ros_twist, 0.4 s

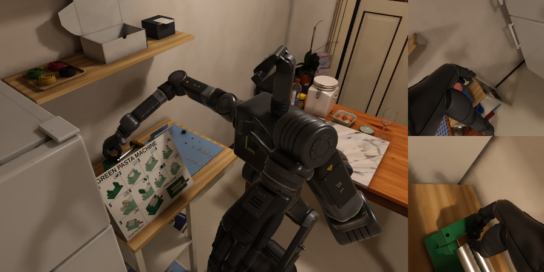R 412 -603 140, 0 -2 -100, 80 -60 1, 16, tips 10 30 124, 25 60 125, 6 62 125, -10 43 56, -22 42 51. L 516 323 621, 0 0 -100, -100 0 0, 96, tips 15 12 123, 21 -106 124, 4 -106 125, -13 -107 122, -28 -104 102. Base. Camera 746 514 1090, -50 -62 -61, -77 63 -2

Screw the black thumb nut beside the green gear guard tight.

right_twist: {linear: {x: 0.002, y: 0.001, z: 0.000}, angular: {x: 0.01, y: -0.01, z: -0.16}}
right_gripper: {position: 0.001}
right_thumb: {thumb_x: 0.005, thumb_y: 0.002, thumb_z: 0.000}
right_index: {index_x: 0.000, index_y: 0.000, index_z: 0.000}
right_middle: {middle_x: 0.001, middle_y: 0.002, middle_z: 0.001}
right_ring: {ring_x: 0.000, ring_y: 0.000, ring_z: 0.000}
right_little: {little_x: 0.000, little_y: 0.000, little_z: 0.000}
left_twist: {linear: {x: -0.001, y: 0.000, z: 0.000}, angular: {x: 0.00, y: 0.00, z: 0.00}}
left_gripper: {position: 0.096}
left_thumb: {thumb_x: 0.000, thumb_y: 0.000, thumb_z: 0.000}
left_index: {index_x: 0.000, index_y: 0.000, index_z: 0.000}
left_middle: {middle_x: 0.000, middle_y: 0.000, middle_z: 0.000}
left_ring: {ring_x: 0.000, ring_y: 0.000, ring_z: 0.000}
left_little: {little_x: 0.000, little_y: 0.000, little_z: 0.000}
cmd_vel: {linear: {x: 0.000, y: 0.000}, angular: {z: 0.000}}
